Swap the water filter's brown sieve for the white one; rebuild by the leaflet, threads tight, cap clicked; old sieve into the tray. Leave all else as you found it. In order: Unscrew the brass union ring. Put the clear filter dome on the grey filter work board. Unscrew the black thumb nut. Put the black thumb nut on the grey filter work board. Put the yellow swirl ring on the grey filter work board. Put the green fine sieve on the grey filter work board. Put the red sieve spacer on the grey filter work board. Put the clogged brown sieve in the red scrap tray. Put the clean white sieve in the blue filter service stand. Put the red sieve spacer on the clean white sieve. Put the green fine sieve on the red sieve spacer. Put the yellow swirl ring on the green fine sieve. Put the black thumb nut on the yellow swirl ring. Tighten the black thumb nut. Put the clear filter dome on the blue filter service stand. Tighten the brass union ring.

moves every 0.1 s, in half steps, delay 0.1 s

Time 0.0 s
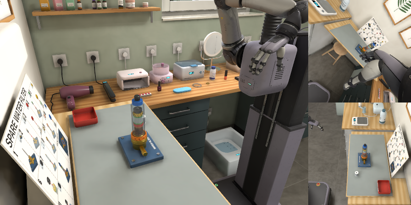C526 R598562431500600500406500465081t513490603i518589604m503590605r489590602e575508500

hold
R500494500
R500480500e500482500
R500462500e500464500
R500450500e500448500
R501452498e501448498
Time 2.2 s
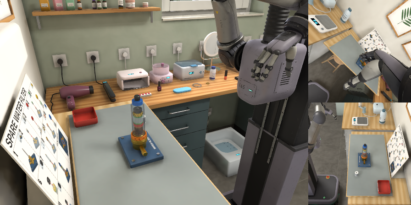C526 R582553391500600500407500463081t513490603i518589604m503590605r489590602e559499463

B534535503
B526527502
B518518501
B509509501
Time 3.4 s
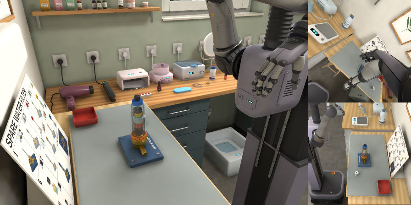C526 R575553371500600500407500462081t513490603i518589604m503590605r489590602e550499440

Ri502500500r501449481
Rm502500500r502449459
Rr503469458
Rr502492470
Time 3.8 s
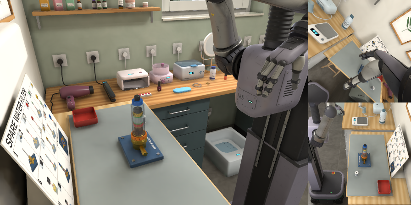C526 R575553371500600500407500462081t513490603i519589604m505590605r491536576e550499440

hold
Rr500500495
R498500499
R492500494497502503500
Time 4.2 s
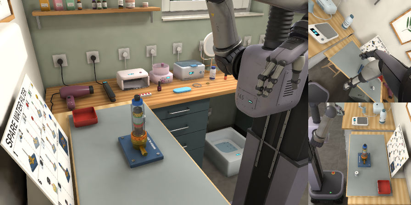C526 R575553371500600500407500462081t513489603i520589604m505590605r492534556e550499440

R473502486492508508500
R447504475485514515500
R415506466477520523500
R385506458469524532500
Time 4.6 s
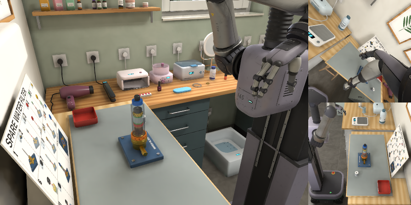C526 R569554368494600494406492468081t513489603i520589604m505590605r492534556e550499440

R358504457460528542500e492502503
R333498457455528550500
R318490464452526556500
R305482473452520562500
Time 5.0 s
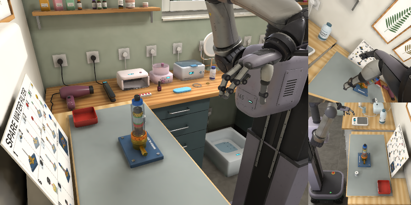C526 R548554362473594478406469484081t513489603i520589604m505590605r492534556e549499440

R303474488452514567500
R308472503456504568500e493500512
R317472516461496566500e494498515
R333476529470486561500e495498517
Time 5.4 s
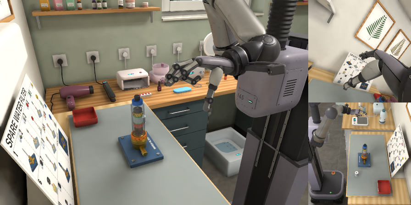C526 R517550359442572461422438502081t513489603i520589604m505590605r492534556e548499441

R352484541479478554500e492498518
R372494550489474547500e492498518
R391508558499470539500e492498518
R410520564505470528500e494498519
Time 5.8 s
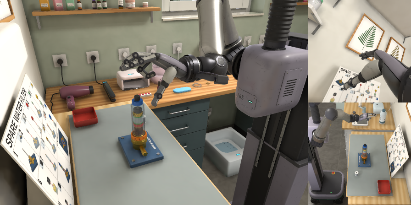C526 R492547365430546445444417502081t513489603i520589604m505590605r492534556e546499445

R425532568512470518500e494498519
R441538568515472511500e496498520
R454542567516476504500e497498518
R467540562515480500500e497498516
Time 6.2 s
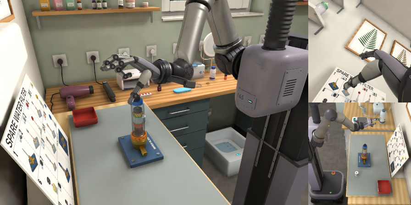C526 R481552375435544438452413489081t513489603i520589604m505590605r492534556e546499448

R477536553514486497500e499498513
R484530543512490497500e500498511
R490520528510494498500e499498506
R496512516505496498500e500498504
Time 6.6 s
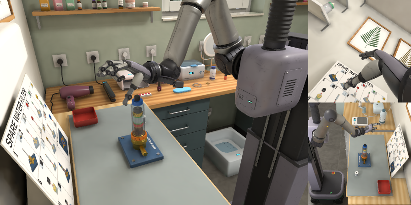C526 R478557382440548437452414480081t513489603i520589604m505590605r492534556e545499449

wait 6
R503498499
hold
hold
hold
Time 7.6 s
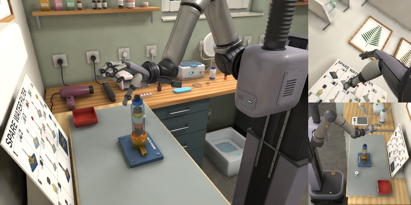C526 R478558384441550437452415478081t513489603i520589604m505590605r492534556e545498450

R496498498498498499500
R489496500494494498500e491504501
R477494503488488497500e481508503
R467494510483482495500e472514503
R458498517480474491500e462520508
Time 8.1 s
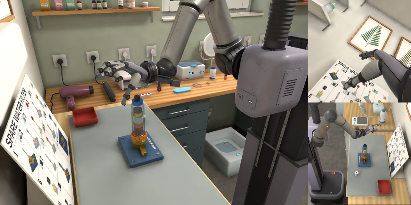C526 R476557384443549434452415479081t513489603i520589604m505590605r492534556e544499450

R451508527479468487500e454526511
R450520540482462481500e446534514
R453538554487456475500e443540517
R458558569493454465500e440544518
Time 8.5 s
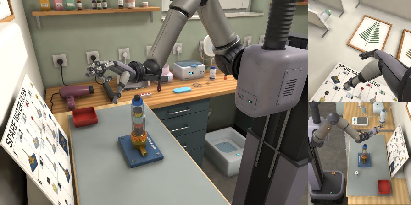C526 R470558386457544421450416481081t513489603i520589604m505590605r492534556e538502451

R468578586504452454500e439548520
R478598602515452445500e441550521
R489612617525456437500e445552522
R502620629534462430500e449552522
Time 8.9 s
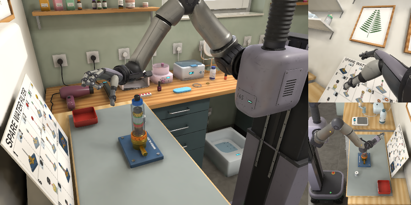C526 R464568398487549414440427468081t513489603i520589604m505590605r492534556e529509454

R511620637542470427500e456548522
R519612639547478426500e463544521
R524598632547484431500e469540517
R526580618543490440500e475534513
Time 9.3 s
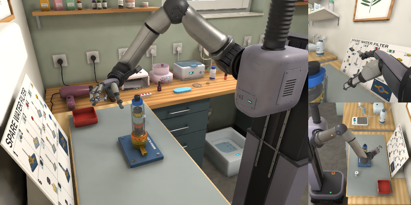C526 R466587418523562425427460445081t513489603i520589604m505590605r492534556e521517458

R525562595536494452500e481526509
R519542569528498466500e488518508
R513522540
hold
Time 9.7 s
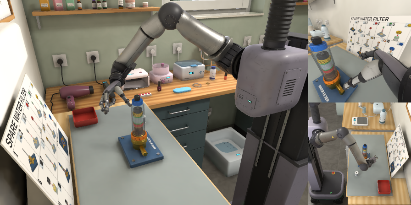C526 R470599436545566441423496437081t513489603i520589604m505590605r492534556e517522460

hold
hold
hold
E496502
E478511
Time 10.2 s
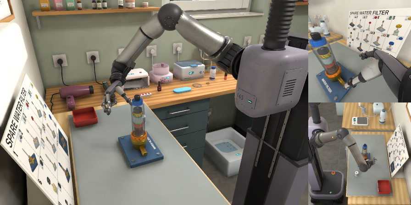C526 R470599438547567442423500437081t513489603i520589604m505590605r492534556e517522460

E454523
E437531
R503500499 E442529
hold
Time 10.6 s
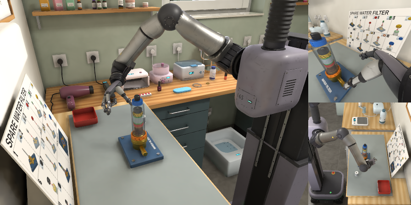C526 R470599438547567442423500437081t513489603i520589604m505590605r492534556e517522460

hold
hold
hold
hold
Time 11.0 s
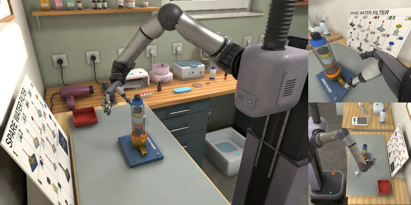C526 R470599438547567442423500437081t513489603i520589604m505590605r492534556e517522460

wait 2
R509510491t500505501i500494501m500495500
R518526482502502498500
R535546466502506498500t500504501i500495501m500495500
R546562456502508500500t500506501i500497500m500498500
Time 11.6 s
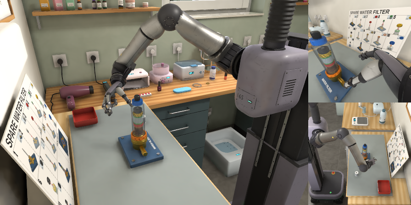C526 R471601437547567442423500437080t513493604i520584605m505586605r492534556e517522460

R556568445500512500500t500518502i500492501m500493500r500500498
R560568439500516500500t500506501i500498500m500497500r500500499
R563562434500526500500t500497499i500502500m500499500r500500501
R563554434500536500500m500502500r500500501
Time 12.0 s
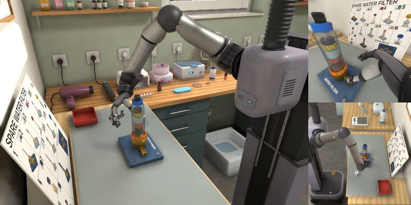C526 R479612428543567439418500442063t513504606i520579606m505581605r492534554e517523456

R558538441500554500500
R550524454502570500500
R540512471502590498500e523470477
R532506486502606498500e524476455
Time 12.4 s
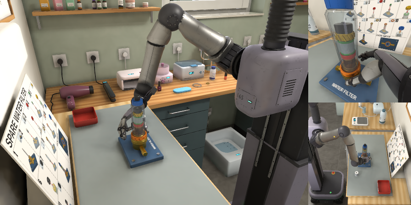C526 R486618420528566430407499463073t513497604i520582606m505582605r492534556e518521455

R525502495502616498500e527482431
R520502501502622498500e532490411
R516502502504622499500e537498400
R514502502504622501500
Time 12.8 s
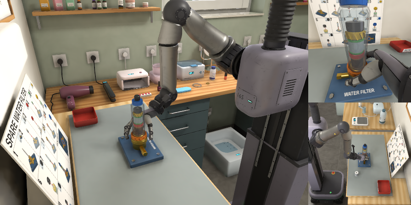C526 R489618417486566426402501519074t513496604i520582606m505582605r492534556e522518446

R514500498502622500500e524512428
R515500494500628502500e495530465
R513500490500638500500e477546479
R512502487498650498500e471562476
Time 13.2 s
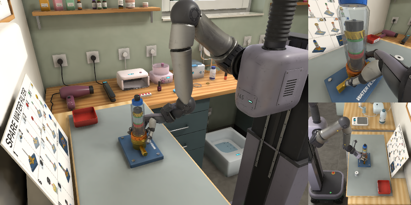C526 R489618418440566454439500579074t513496604i520582606m505582605r492534556e525521434

R512502483499656496500e470574466
R513502479499652496500
R511502481499640496500e479580463
R508502485499612496500
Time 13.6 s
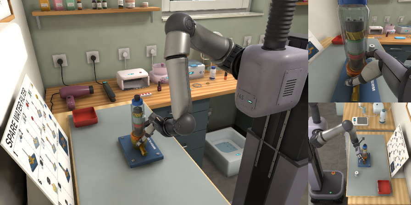C526 R489618418425566503504500600074t513496604i520582606m505582605r492534556e522529430

R505500491498570498500
R505500495500536498500
hold
hold
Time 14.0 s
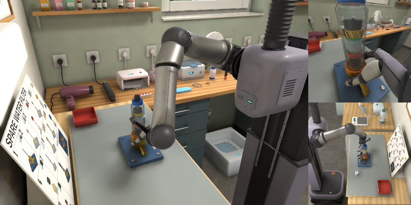C526 R490619417436567537551500586074t513496604i520582606m505582605r492534556e520538427

hold
R500498500
R500498500500500502500t500509500i500494500m500492500
R498500500t500513500i500489500m500488500
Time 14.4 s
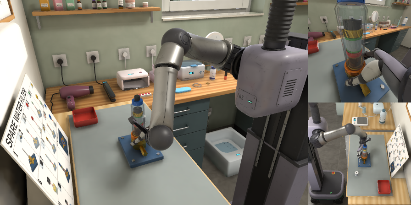C526 R490619417437567538552500586074t513496604i520582606m505582605r492534556e520538427

R498500500500498502500t500513500i500489500m500488500
Rt500505500i500490500m500490500
R500500500500494502500t500506500i501500500m500497500
R500498502500490502500t501522497i500493499m500490498r500500498
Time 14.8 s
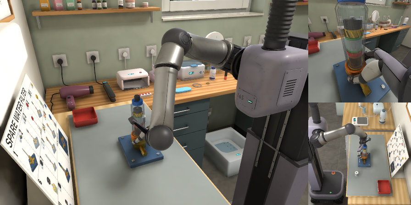C526 R490619417436567538551500586054t513506604i520572606m505572606r492534556e520538427

R500498502500480500500t503538491i499485499m500483496
R501498504500470500500t503543487i498481498m499479494r500500497
R503498506500458500500t503543486i498479497m499476494
R503498508500442500500t503543485i499478496r500500498
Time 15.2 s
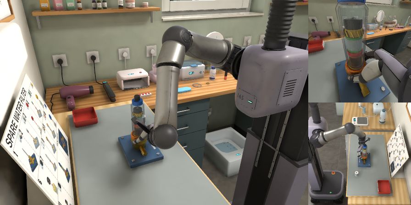C526 R489619417432567531542500591051t514509605i519572606m504572605r492534553e521536427

R503498510500422502500r500500498
R500498512500400502500t502543486i499480497m501478495r500500498
R498498514500384502500t501538489i499483498m501481496r500500498
R496498516500374500500t500532492i500487499m501484497r500500498
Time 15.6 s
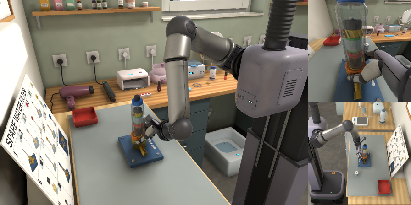C526 R489619417425566496495500600050t513508605i519571605m504571605r492534550e524527429

R494498515500370498500t500525495i500490499m501487498r500501498
R492498513501372496500t501521497i501493500m501490499r500501498
R490500511501374496500t502521498i500494500r500501498
R491500509500376498500t503528495i500491499m501488498
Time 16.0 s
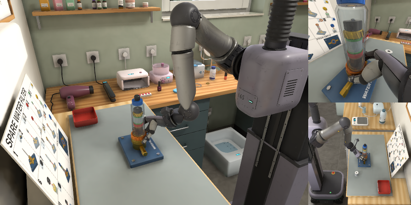C526 R489618418440566454440500580052t511506604i519570605m504571605r492535548e526521433

R491500507500378498500t504540490i499485498m500483496r500501499
R491500505500380500500t505546485i499482497m500480495
R490500503500380500500t506547485e474502606
R488500502500378502500m500479494e477510598
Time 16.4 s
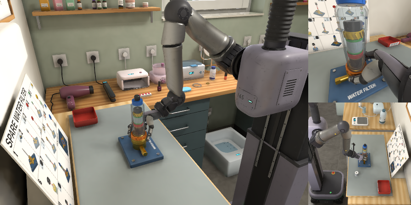C526 R488618418480566427404501528050t511507604i519569605m505570605r492536547e522518447

R488500500502376502500t506545485e478520578
R486500498501374504500t506542487i499483498m500481495e474532545
R486500498503372504500t505537491i500486499m500484497e469546506
R487500494504370503500t504531493i500489499m500487497
